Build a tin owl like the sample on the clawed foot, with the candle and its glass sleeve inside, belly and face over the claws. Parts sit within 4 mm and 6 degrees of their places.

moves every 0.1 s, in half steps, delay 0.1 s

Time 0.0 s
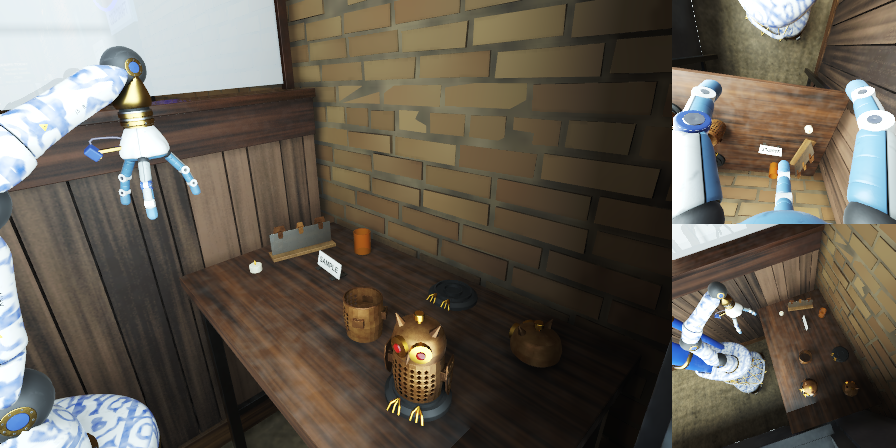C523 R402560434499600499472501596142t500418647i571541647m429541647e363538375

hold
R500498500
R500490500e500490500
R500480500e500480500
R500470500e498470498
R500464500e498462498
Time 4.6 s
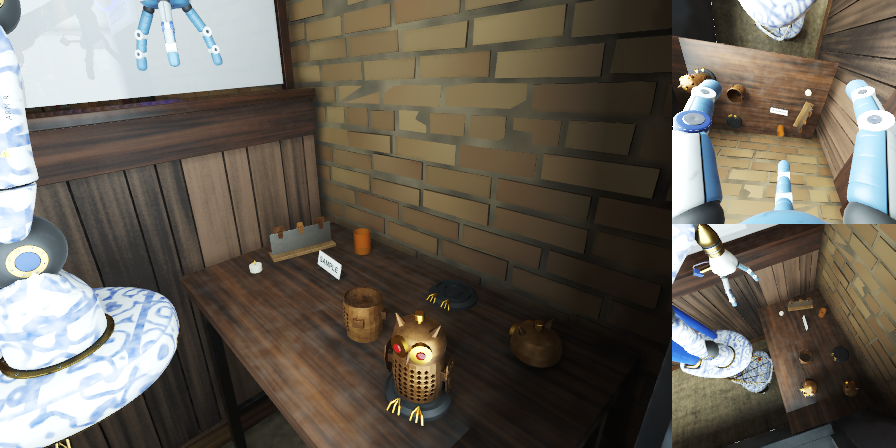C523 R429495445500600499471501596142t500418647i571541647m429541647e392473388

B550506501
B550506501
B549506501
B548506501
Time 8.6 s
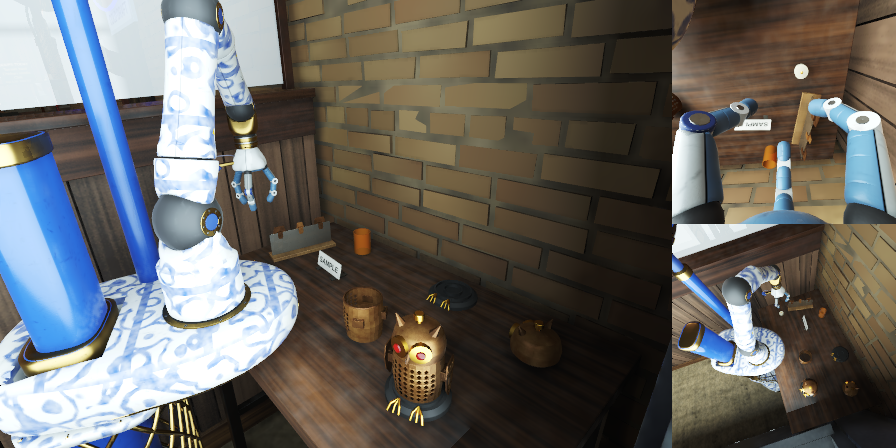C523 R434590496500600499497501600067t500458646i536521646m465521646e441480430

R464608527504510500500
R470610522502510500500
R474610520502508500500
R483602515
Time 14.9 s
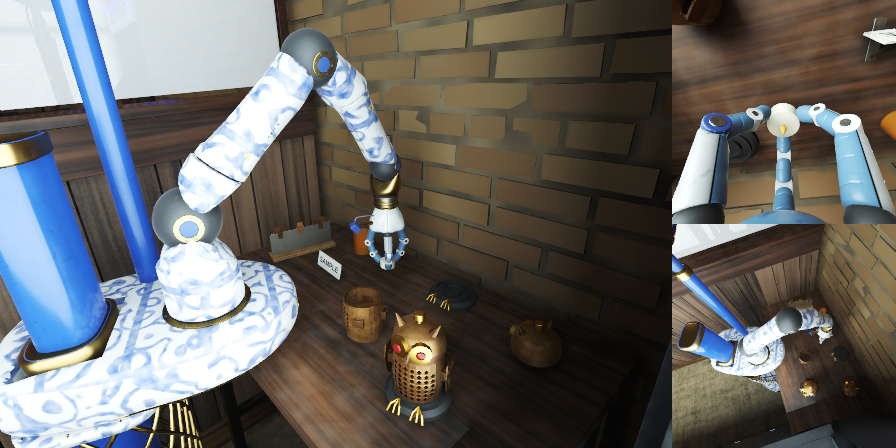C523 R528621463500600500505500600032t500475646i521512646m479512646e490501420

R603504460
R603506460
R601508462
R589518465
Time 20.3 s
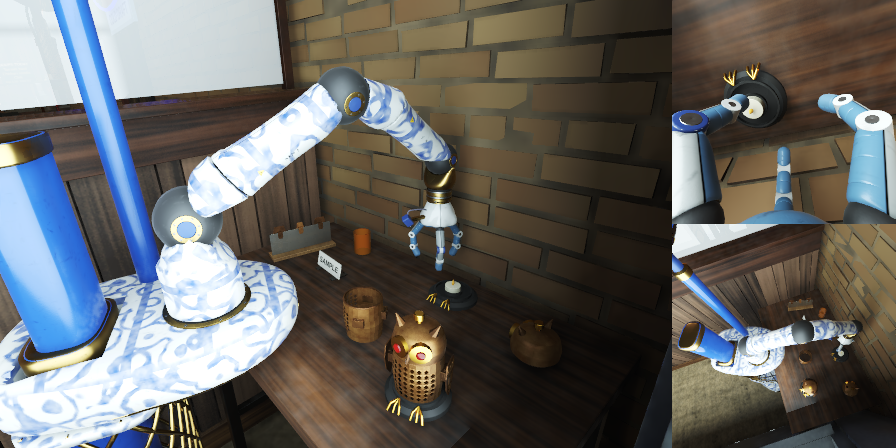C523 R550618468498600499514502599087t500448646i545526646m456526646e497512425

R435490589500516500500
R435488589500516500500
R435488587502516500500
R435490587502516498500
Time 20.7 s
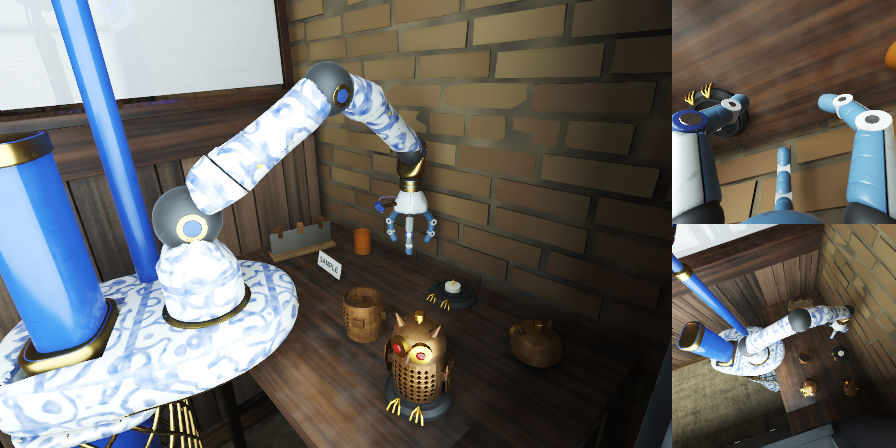C523 R537616486498600499525502597087t500448646i545526646m456526646e491511435

R435490587502516498500
R435488589502518500500
R435488589502518500500
R435490587502516500500
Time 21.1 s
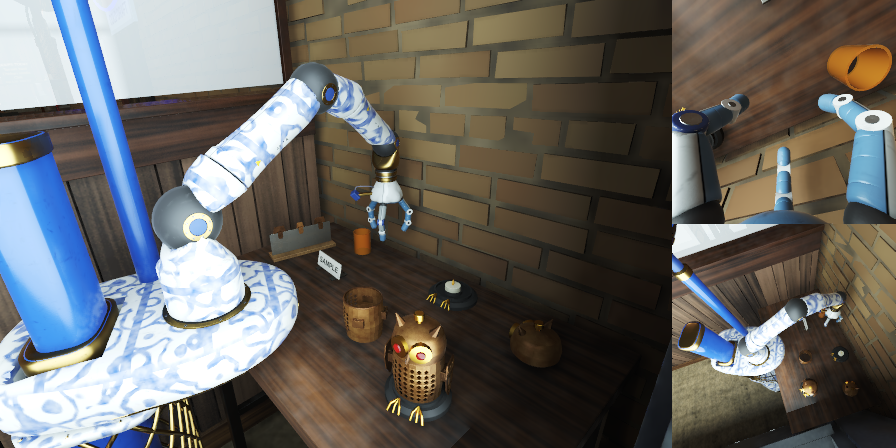C523 R523614505499600500537501593087t500448646i545526646m456526646e484512446

R437492585502514498500
R444502574502510498500
R455514561502508500500
R473524538
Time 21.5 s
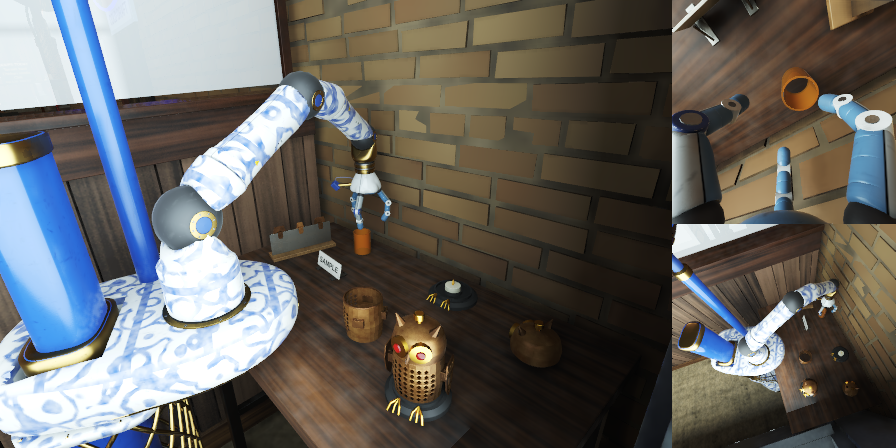C523 R511614521500600500546500589087t500448646i545526646m456526646e477517456

R489526517
R498518504
hold
hold
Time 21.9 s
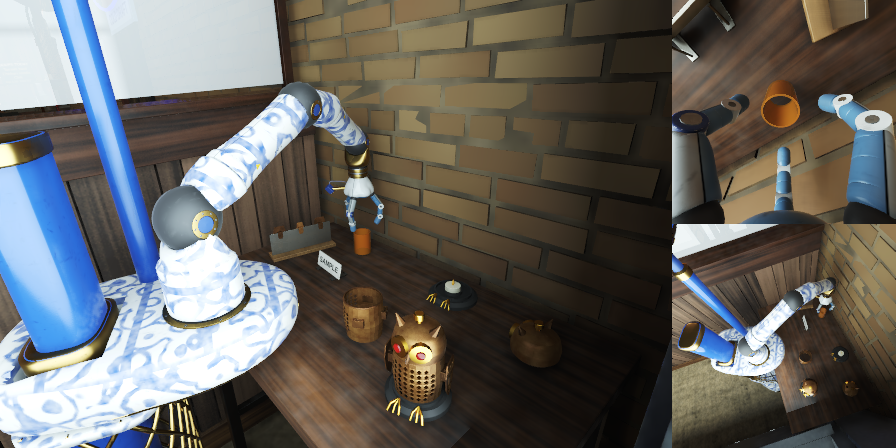C523 R509618525500600500547500588087t500448646i545526646m456526646e477519458

hold
R500510496t500505500i495498500m505497500
R500522494
R503534492498500498500t500505500i495497500
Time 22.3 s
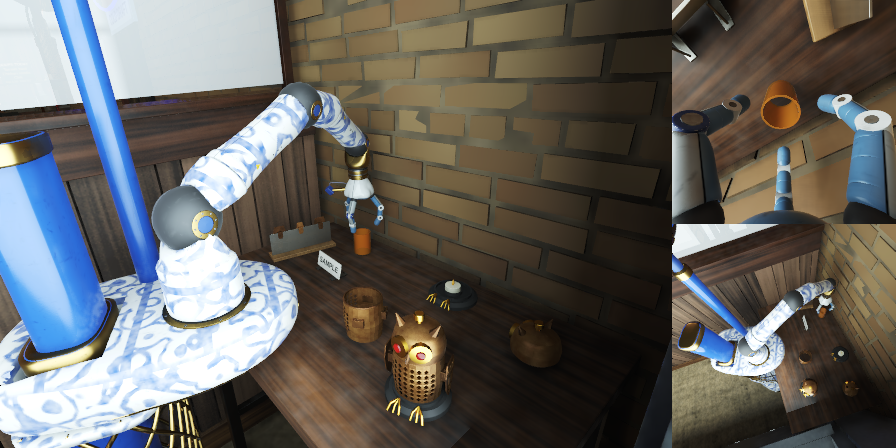C523 R509620524500600501547499588080t500452646i542524646m459524646e478520458

R502540494t500505500i496497500m504498500
R500536496t500505500i496497500m504498500
R500526498t500505500i496498500m504498500
Rt500505500i496498500m504498500
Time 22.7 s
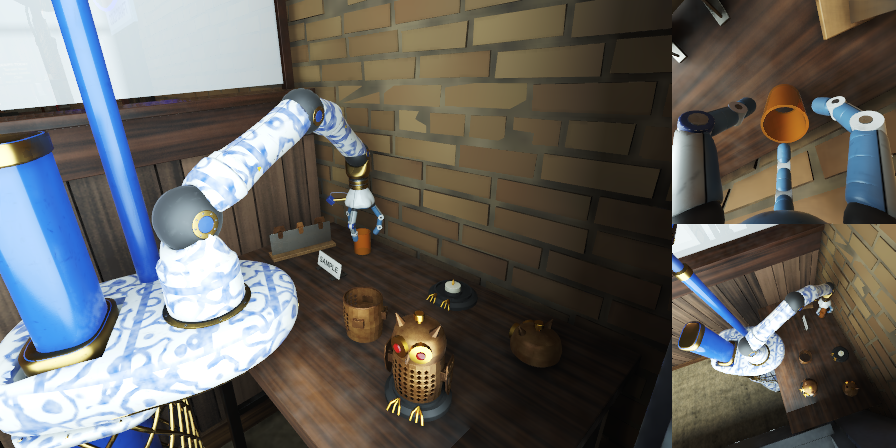C523 R509627523501600500547500588069t500457646i537521646m463522646e478523459

R500504500t500505500i496498500m504498500
Rt500504500i496498500m504498500
Rt500504500i496498500m504498500
Rt500504500i496498500m504498500
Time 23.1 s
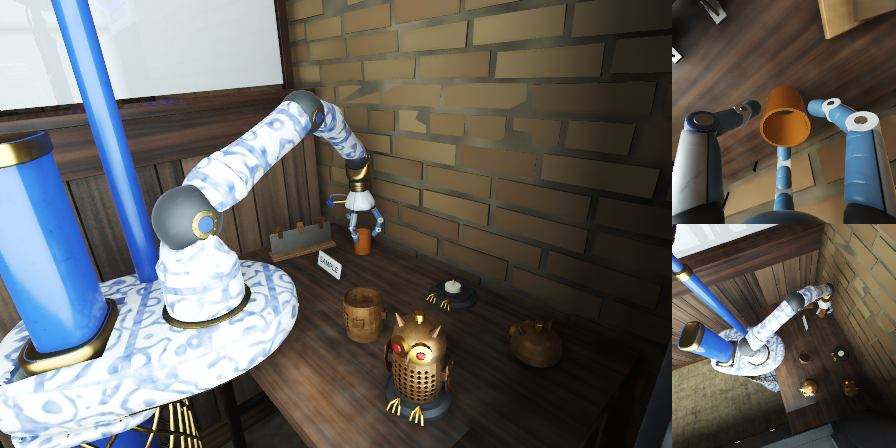C523 R509628523501600500547500588059t500463646i533519647m467519646e478524459

Rt500504500i496497500m504497500
Rt500504500i496497500m504497500
Rt500504500i496497500m504497500
Rt500501500i498499500m502499500
Rt500505499i492496498m507496498
Rt500509497i487493495m513493495
Rt500511497i485492495m514492495
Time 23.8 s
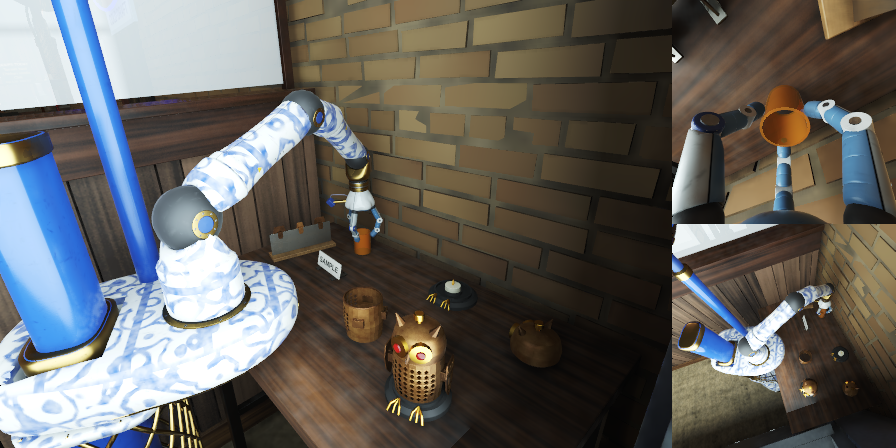C523 R509628523501600500547500588051t500467647i529517647m470517647e478524459

Ri486492495
hold
R500498500
R500486500
R500470498
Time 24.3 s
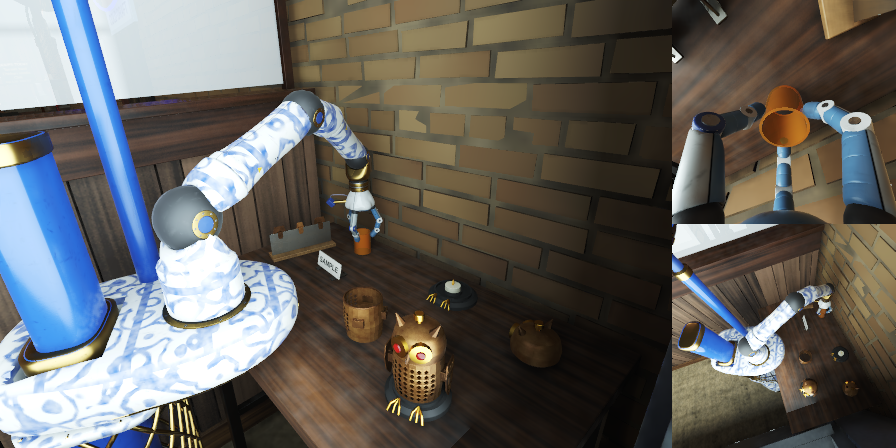C523 R509627523501600500547500588050t500468646i529516646m471517646e478523459

R505450490
R514440479
R534450452
R554468430
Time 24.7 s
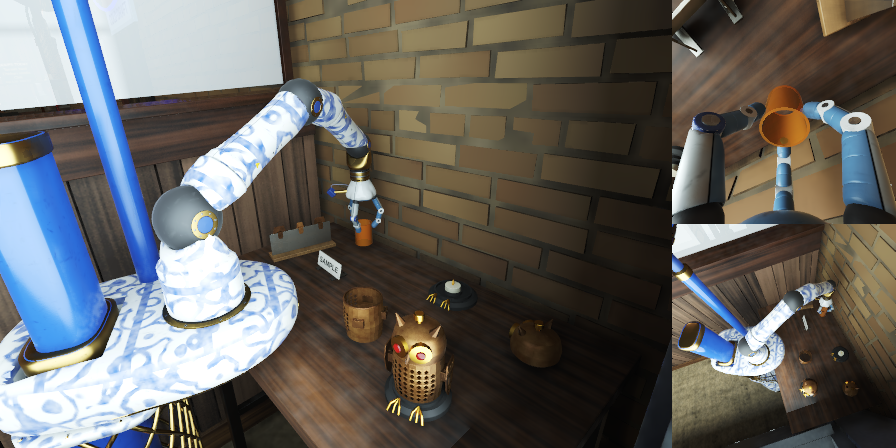C523 R512617519501600500547499588050t500468646i529516646m471517646e478515454

R563480417
R565484413
R565486413
R565486413
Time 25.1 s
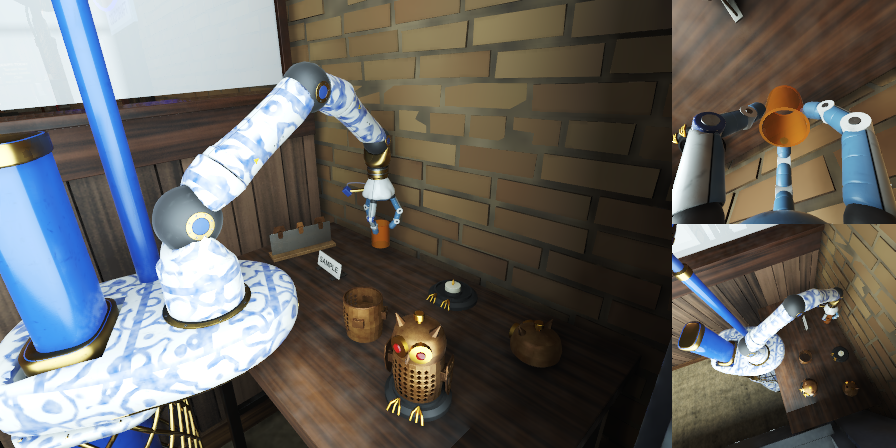C523 R526613501501600501547499588050t500468646i529516646m471517646e484509443

R563486413
R563486413
R563486415
R563486415
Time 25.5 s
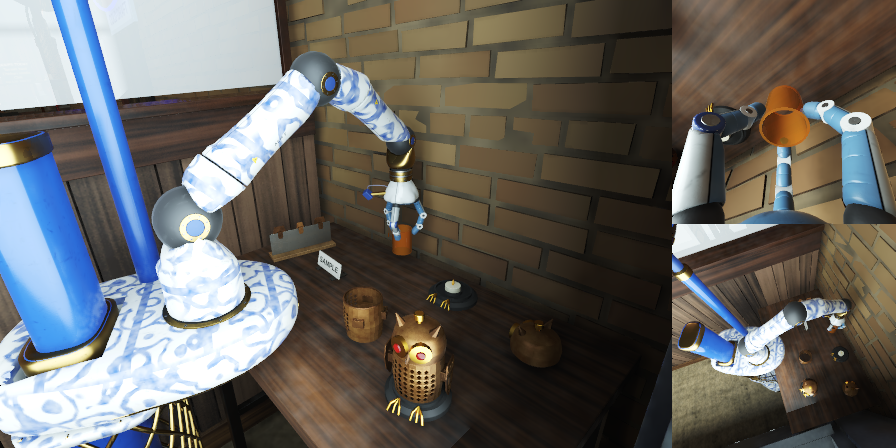C523 R539610483500600501547499588050t500468646i529516646m471517646e489506432

R565486415
R563486413
R563486413
R561490416
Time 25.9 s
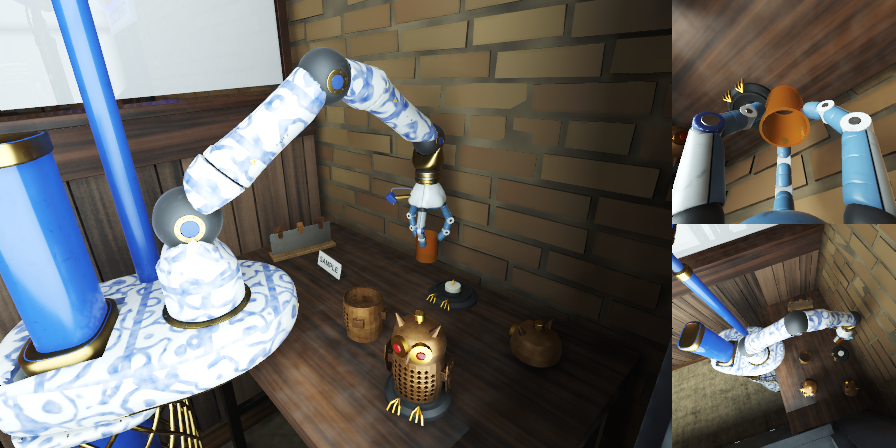C523 R552608466500600501547499588050t500468646i529516646m471517646e493506423

R554502426
R545514441
R529522462
R514522481
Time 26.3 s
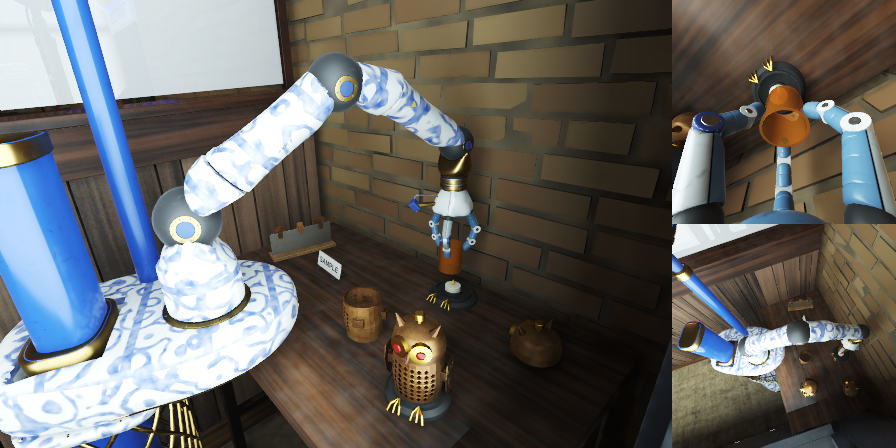C523 R561610453500600501547499588050t500468646i529516646m471517646e498509417

R502514494
R500506500
hold
hold
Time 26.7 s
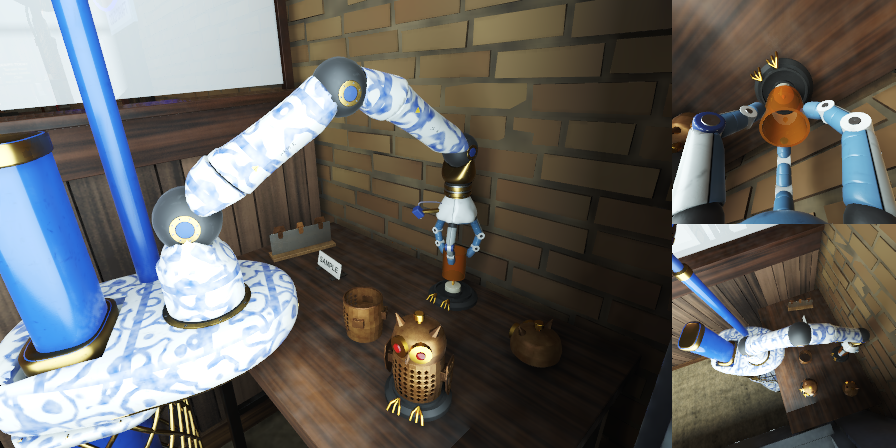C523 R562612452500600500547499588050t500468646i529516646m471517646e499510417

R500506500
R500516500
R500528500498500500500
R500534500
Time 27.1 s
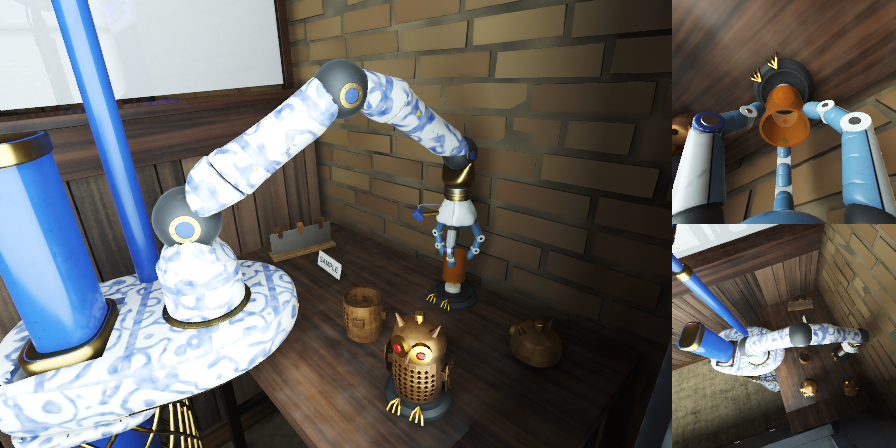C523 R562615452500600500547500588050t500468646i529516646m471517646e500511418

R500530500
R500522500
hold
hold
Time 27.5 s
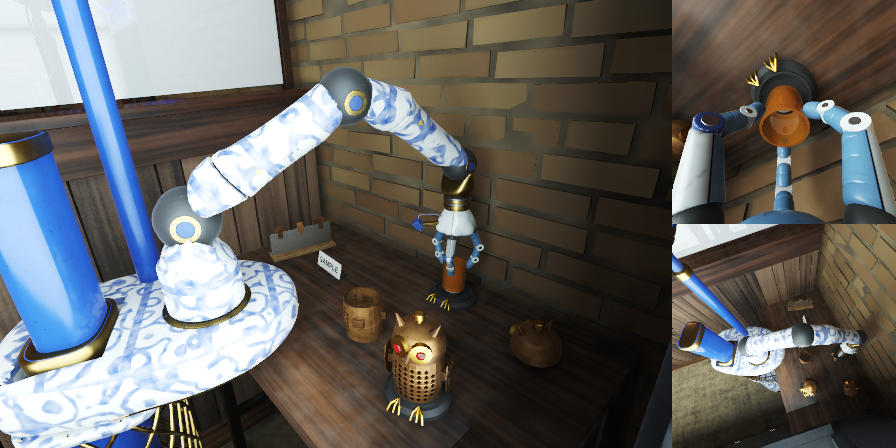C523 R562620453500600500547500588050t500468646i529516646m471517646e501514419

hold
R500500498
R500504498
R498508498500500498500
R498508498
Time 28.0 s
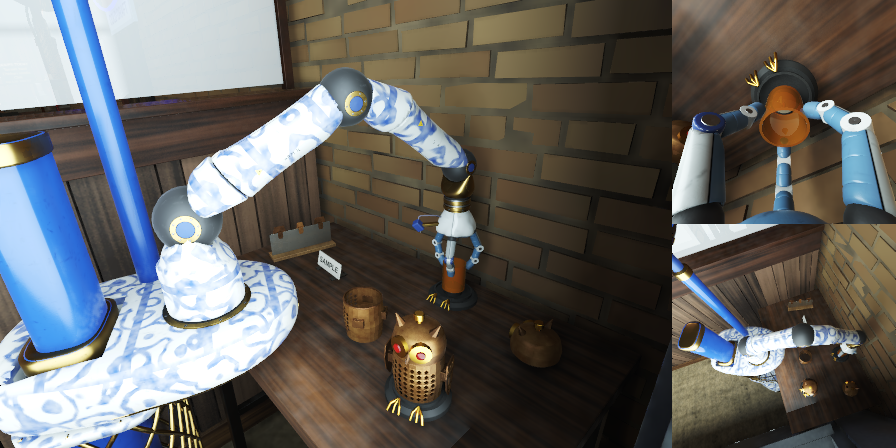C523 R562621452500600500547500588050t500468646i529516646m471517646e501514418

R500508500
R500510500
R500510500
R500508500
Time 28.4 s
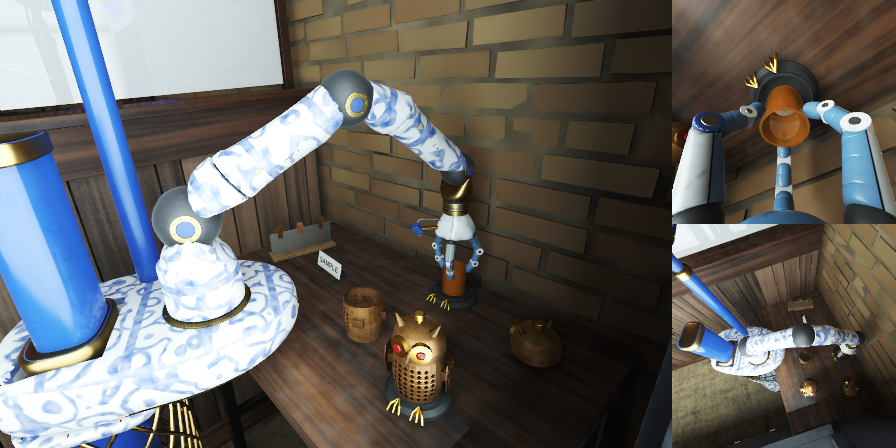C523 R562623452501600500547500588050t500468646i529516646m471517646e502515419

R500508500
hold
R500498500
hold
